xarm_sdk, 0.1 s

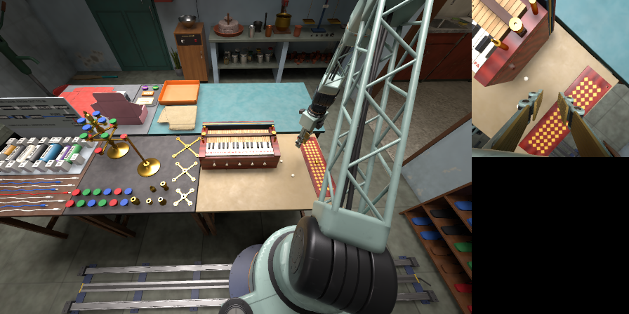R 629 -416 158, 0 1 -100, 32 -95 -1, 42. Base. Camera 50 189 1000, 56 -17 -81, -28 -96 0
arm.set_servo_cartesian([629.5, -415.6, 158.0, -179.5, -0.3, 18.8])
arm.set_gripper_position(202)
base.move(0.0, 0.0, 0.0)

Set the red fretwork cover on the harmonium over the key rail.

arm.set_servo_cartesian([602.1, -448.2, 141.0, -179.9, 0.1, 35.8])
base.move(0.0, 0.1, 0.0)
